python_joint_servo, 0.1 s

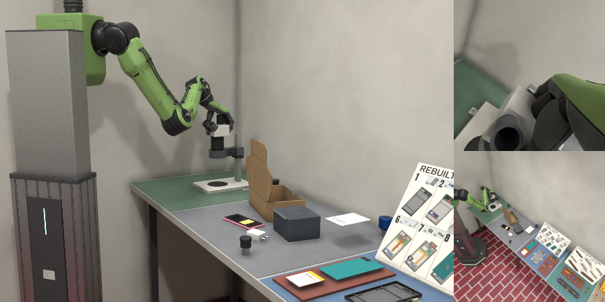R joints 12 28 108 -94 44, 504 -370 251, -2 -4 -100, 72 -69 2, 66, tips 15 -1 125, 21 80 125, 4 80 125, -12 80 121. Torso joints 862. Base. Camera -1427 -1038 561, 93 30 -19, 31 -95 0
arm.servo_j([0.202, 0.486, 1.893, -1.636, 0.767])
arm.gripper.move(0.066)
arm.move_thumb(0.015, -0.001, 0.125)
arm.move_index(0.021, 0.080, 0.125)
arm.move_middle(0.004, 0.080, 0.125)
arm.move_ring(-0.012, 0.080, 0.121)
torso.move(0.862)
base.move(0.000, 0.000, 0.000)

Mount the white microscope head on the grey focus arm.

arm.servo_j([0.209, 0.486, 1.901, -1.650, 0.764])
arm.gripper.move(0.051)
arm.move_thumb(0.015, 0.032, 0.124)
arm.move_index(0.020, 0.062, 0.122)
arm.move_middle(0.004, 0.069, 0.123)
arm.move_ring(-0.012, 0.076, 0.121)
torso.move(0.855)
